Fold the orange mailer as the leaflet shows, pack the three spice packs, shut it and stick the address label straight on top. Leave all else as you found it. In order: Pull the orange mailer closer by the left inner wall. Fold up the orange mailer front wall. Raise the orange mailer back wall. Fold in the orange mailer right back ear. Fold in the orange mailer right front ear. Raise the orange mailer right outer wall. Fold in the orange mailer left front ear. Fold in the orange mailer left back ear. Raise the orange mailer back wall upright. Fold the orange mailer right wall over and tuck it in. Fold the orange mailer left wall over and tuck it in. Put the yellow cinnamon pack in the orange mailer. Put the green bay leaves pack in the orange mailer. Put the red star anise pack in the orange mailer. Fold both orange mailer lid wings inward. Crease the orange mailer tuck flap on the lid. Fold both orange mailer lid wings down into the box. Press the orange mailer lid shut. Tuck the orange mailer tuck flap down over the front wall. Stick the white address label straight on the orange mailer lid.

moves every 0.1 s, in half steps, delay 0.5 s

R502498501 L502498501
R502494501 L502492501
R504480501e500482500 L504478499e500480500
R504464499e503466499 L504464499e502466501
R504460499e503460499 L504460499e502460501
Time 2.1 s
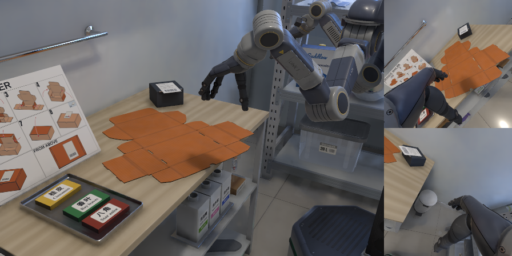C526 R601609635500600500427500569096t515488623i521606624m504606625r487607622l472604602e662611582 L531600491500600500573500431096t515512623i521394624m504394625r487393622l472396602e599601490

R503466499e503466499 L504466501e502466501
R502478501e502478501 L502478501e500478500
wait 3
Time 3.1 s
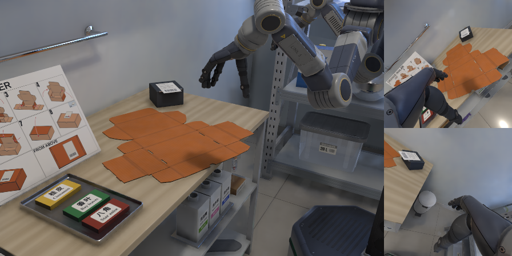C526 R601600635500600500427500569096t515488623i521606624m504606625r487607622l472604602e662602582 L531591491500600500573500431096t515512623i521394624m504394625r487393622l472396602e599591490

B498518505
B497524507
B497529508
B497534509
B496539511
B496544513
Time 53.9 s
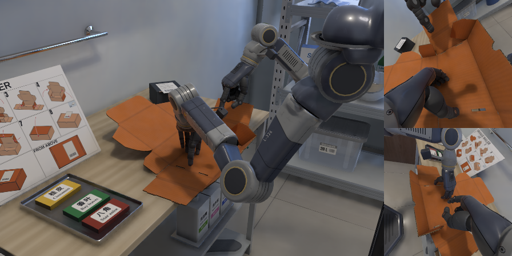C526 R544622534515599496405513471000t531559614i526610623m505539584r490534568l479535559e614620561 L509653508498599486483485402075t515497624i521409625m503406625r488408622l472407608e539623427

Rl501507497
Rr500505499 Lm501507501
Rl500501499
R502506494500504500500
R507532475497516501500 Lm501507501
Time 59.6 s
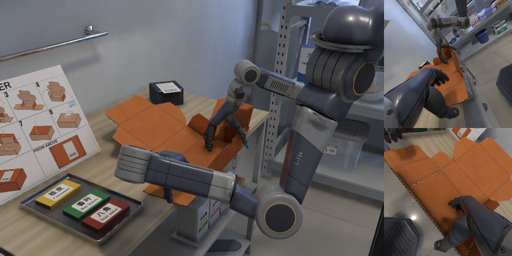C526 R536650523529594482406531511096t516491623i521606624m504606625r488607622l473602603e614626551 L499645455513594532465534413074t515497624i521409625m504408625r488408622l472407608e551625406

Lt552456488i503471490m500470497r499483498l498495498
Lt550433469i504463481m500456489r497470492l493483490
Lt518425455i504468479m500455479r495456479l490476484
Rm500507500 Lt489441461i503481485m500474485r496467480l491478482
Lt480467478i502489489m500489491l494488488
Rt499501501 Lt488488492i501496496m500500499l497494493
Rm499508500 Lt497503506i501505505m500526515r500509507l499500499
Lt493511514i502516515m501580513r503550522l502522513
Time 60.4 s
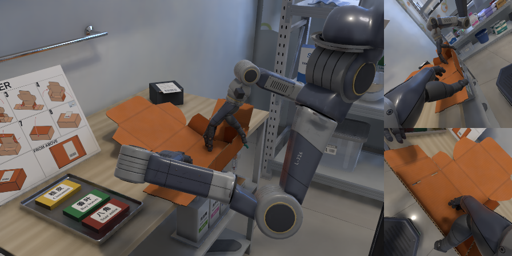C526 R537650523529594482406531511096t516491623i521606624m504606625r488607622l473602603e614626551 L499645455513594532465534413057t575443605i524373611m504369619r485383617l468396603e551625406

Rt499502500 Lt486518517i502522517m501602472r506594500l511564508
L500500500t477518512i501523515m501573444r507589452l516578474
Rt499501500m500508499 Lt482513507r506549442l511551452
Lt491506502i500509504r501509465l507514460
Lt498503501m500500493r500500491
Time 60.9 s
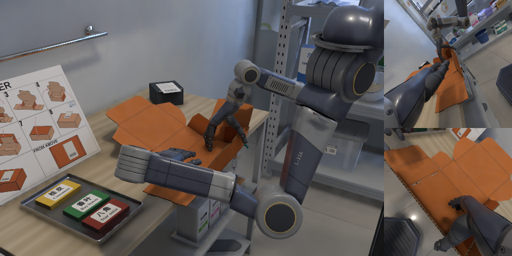C526 R537650523529594482406531511096t516491623i521606624m504606626r488607622l472603603e614626551 L499645455513594532465534413019t558400579i527362603m504370619r483365606l461383592e551625406

Lm500499495r500499494l501499495
Rm500509498 Lt500502500m500499496l501500498
hold
Lt499501499
hold
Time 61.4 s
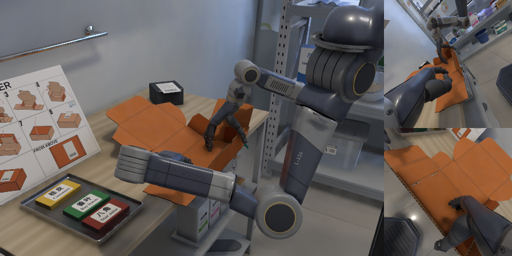C526 R537650523529594482406531511096t515491623i521606624m504606626r488607622l472603603e614626551 L499645455513594532465534413000t533420595i529390621m505461568r490464563l477462557e551625406

hold
R504510499t500501500
L504502499
L530512492503502499500e529508489
Rm499509499 L561526483505504498500e557514482
L572532483508504496500e568516488
L568530492508506496500e563514496
L546520520505508498500e534506499
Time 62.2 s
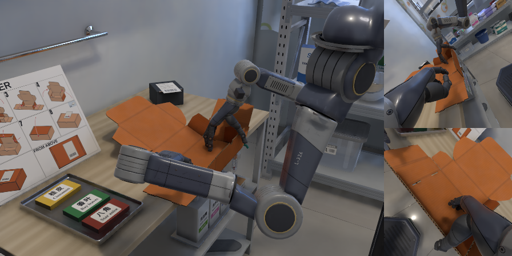C526 R537650523529594482406532511096t515491623i521606624m504606625r488607622l472603603e614626551 L499645455513594532465534413000t532422594i529390621m505460564r490463559l478462555e551626406

L520508545503508499500e504500501
L492502548e476494496
Rm500508500 L470502538
L458502530
L457502527500500500500
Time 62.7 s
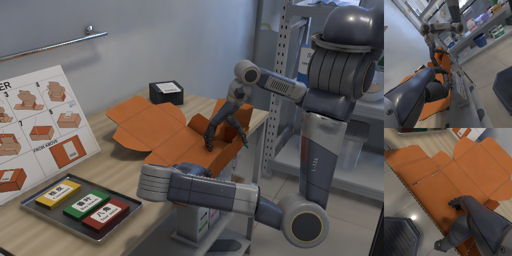C526 R537650523529594482406532511096t516491623i521606624m504607625r488607622l472603603e614626551 L515652452517592536463540416000t532422594i529390621m505460564r490463559l478462555e566629403

L461508533
Rt499499501 L468516537
Rt500497500 L479518543499504502500
Rt500497500 L485518548499508502500i498500501
L495518551500510500500i498500501
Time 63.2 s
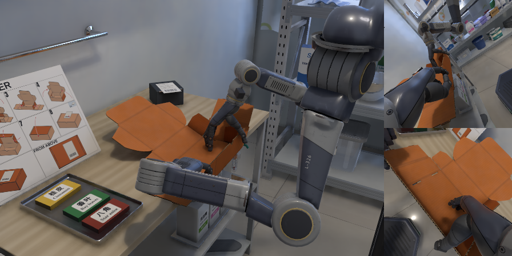C526 R537650523529594482406531511096t516491623i521606624m504606626r488607622l472603603e614626551 L509653463519591536460541418000t532422594i529390621m505460564r490463559l478462555e555626402

Rt500499500 L504518550500512500500
Rm499509499 L515516548502512501500i499499500
Rt500502500 L525510545502512501500i499500500e487496514
Rm499509498 L536506538499514502500
L543502530499514502500i500501500
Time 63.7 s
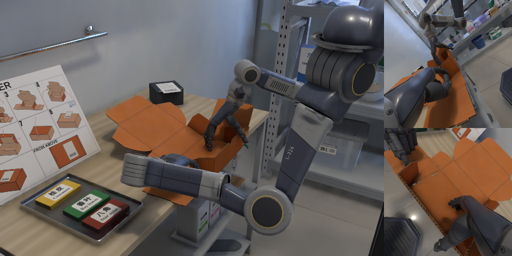C526 R537650523529594482406531511096t515487623i521606624m504606626r488607622l472603603e614626551 L502657475520591535456540420000t532422594i529390622m505460564r490463559l478462555e544622406

Rt500501500 L548502519500508500500i501500499
Rt500502501 L549500506500504500500i502498499
Rt499503501 L532498499i502497498
Rt499504501 L513498498i502496498
Rt500505501
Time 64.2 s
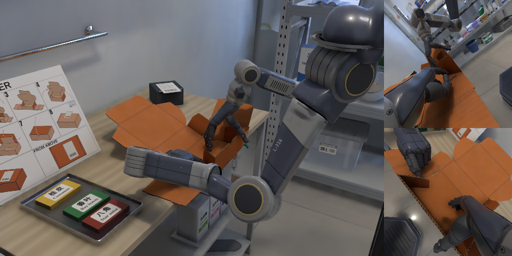C526 R537650523529594482406531511096t516487623i521606624m504606626r488607622l472603603e614626551 L507660486524591533447541425000t532422594i527392622m505460564r490463559l478462555e541621410

Li504496499
Rt500504501
Rt499502500m499508500 Li505496498
L504500501i506494498
hold
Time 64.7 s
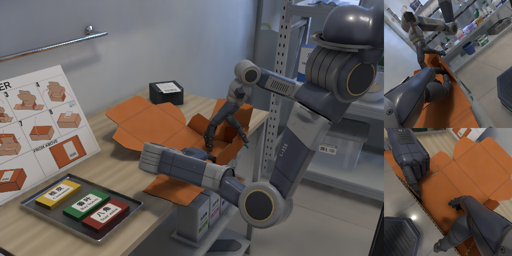C526 R537650523529594482406532511096t515489623i521606624m504607625r488607622l472603603e614626551 L516660488525591532445540427000t532422594i526393622m505460564r490463559l478462555e547625410

Rt500502501 Li506495498
Li506494497
hold
Rt501503501m499509499 Li506494497
Rt501502500
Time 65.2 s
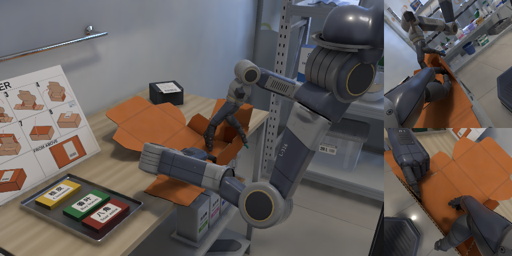C526 R537650523529594482406531511096t515491623i521606624m504606626r488607622l472603603e615626551 L516660488525591532445541427000t532422594i528391622m505460564r490463559l478462555e547625410

Li506494497
Rm499509498
hold
Rm499510498
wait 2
Rm499510499
hold
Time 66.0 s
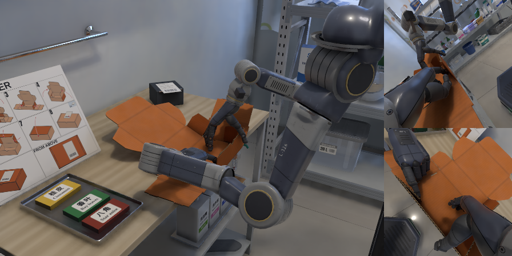C526 R537650523529594482406531511096t515491623i521606624m504606625r488607622l472603603e615626551 L516660488525592532445540427000t532422594i529390621m505460564r490463559l478462555e547625410

Li505495498
hold
hold
hold
Li505495498
hold
Rm499511499
hold
Li505494497
hold
Rm498511498
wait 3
Li505494497
Rm499512498
hold
hold
Li505493496
hold
Li505494497
Li505495497
hold
hold
Li505496498
hold
hold
Rt499502500 Li504497499
hold
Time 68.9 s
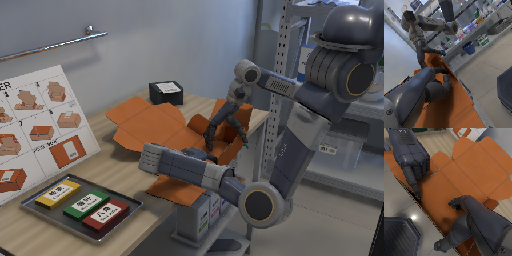C526 R537650523529594482406531511096t515491622i521606624m504606625r488607622l472603603e615626551 L516660488525591532445540427000t532422594i529390621m505460564r490463559l478462555e547625410

Rm499513497
hold
Rt500501501
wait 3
Rm499512498 Li504497499
L506480496500498500500
L511444493500490500500
L510420489500484500500
L509412486500480500500e522504485
L493428478497476497500
L468460463494472494500i499501500
L453482454491468490500i497503501
L448490450491466488500i497503501
